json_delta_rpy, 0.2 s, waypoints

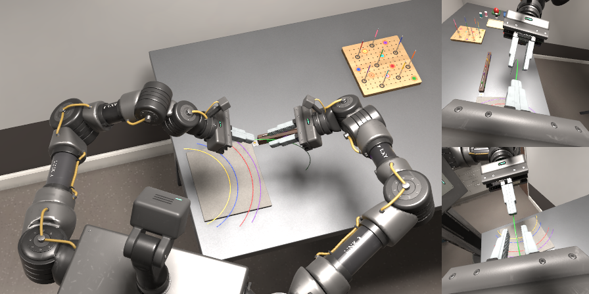R 563 -146 1037, -30 83 -47, 94 34 0, 26. L 540 -84 1043, 28 -79 -55, -94 -34 0, 0. Base. Camera -308 -214 2483, 48 12 -87, 26 -96 2

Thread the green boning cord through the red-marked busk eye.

{"right": {"grip": 0.00}, "base": {"forward": -0.1, "left": 0.0, "turn_left": 0.0}}
